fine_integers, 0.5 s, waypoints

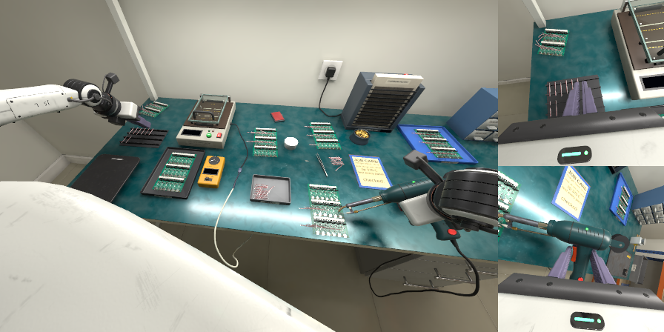R 523 -259 119, 56 -33 -76, 43 -68 60, 46. L 485 686 66, 54 19 -82, 35 -93 1, 7. Base. Head 27 50. Camera 139 35 520, 57 29 -76, 45 -89 0
52346,-25893,11905,24030,8284,6075,4570,48463,68615,6574,-28600,-5293,-8994,682,0,0,0,4711,8706

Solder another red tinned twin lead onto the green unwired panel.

52330,-25886,11923,23980,8124,6147,4306,48461,69706,4292,-28510,-5324,-9009,841,5,-4,-3,4684,8707
